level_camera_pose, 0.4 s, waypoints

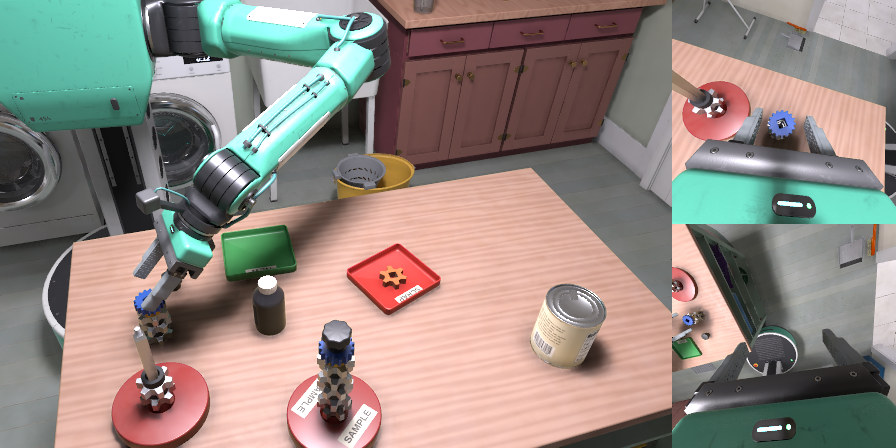R -685 327 510, 0 100 0, -99 0 -17, 110. L -271 623 582, -61 74 -28, -42 0 91, 62. Base. Camera 737, 1 65 76, 100 -2 0
R329582378500600500401500483110 L432656395439574472458500591062 B500500500

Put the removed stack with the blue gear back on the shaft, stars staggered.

L432680396
